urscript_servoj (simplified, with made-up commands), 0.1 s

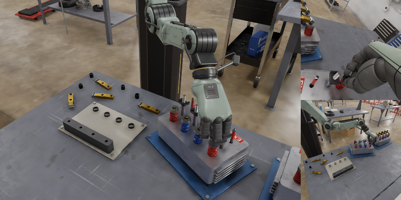R joints -46 39 67 -7 -65 13, 605 551 171, 4 7 -100, 82 57 7, 4, tips 19 44 149, 31 67 150, 8 67 149, -13 49 80. Torso joints 758. Base. Camera 1146 661 703, -69 -40 -61, -50 87 -1
servoj([-0.8101, 0.6782, 1.1714, -0.1135, -1.1408, 0.2204])
rq_move(247)
set_thumb([0.019, 0.044, 0.149])
set_index([0.031, 0.067, 0.150])
set_middle([0.008, 0.067, 0.149])
set_ring([-0.013, 0.049, 0.080])
set_torso([0.758])
set_base([0.000, 0.000, 0.0000])

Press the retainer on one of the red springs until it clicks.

servoj([-0.8075, 0.6698, 1.2263, -0.1073, -1.1928, 0.2121])
set_thumb([0.020, 0.045, 0.149])
set_index([0.031, 0.068, 0.150])
set_middle([0.008, 0.070, 0.152])
set_ring([-0.013, 0.048, 0.081])
set_torso([0.757])
